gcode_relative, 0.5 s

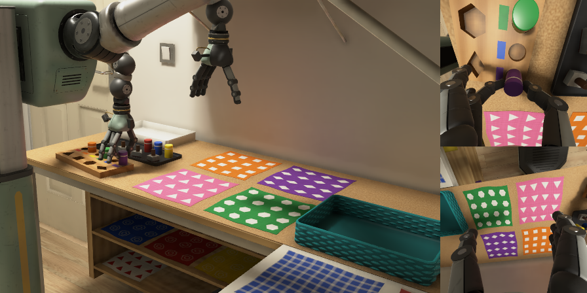R 379 -364 1111, 0 1 -100, 1 100 1, 126, tips 0 -75 145, 23 74 147, 0 74 147, -23 74 147. L 373 55 844, 0 0 -100, 100 -1 0, 27, tips 0 23 144, 23 -78 145, 0 -21 146, -23 -78 145. Base. Camera -724 -1275 1373, 75 60 -28, 64 -77 3

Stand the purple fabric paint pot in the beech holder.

T1 G91 G1 X-0.4 Y-0.3 Z0.1
T2 G91 G1 X-0.3 Y-0.1 Z-8.4 A0.0 B0.0 C0.0 S11.6
